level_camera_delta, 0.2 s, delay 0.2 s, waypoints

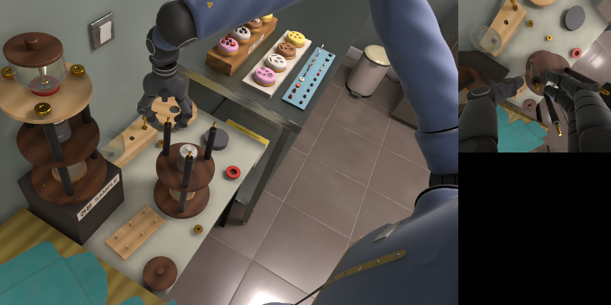R -44 744 690, 6 100 1, 99 -7 8, 40, tips 0 -32 177, 15 31 178, -15 30 178. Camera 1816, 14 77 62, 98 -18 0

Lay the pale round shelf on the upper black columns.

R501438518500499499580t500458500i500543500m500543500
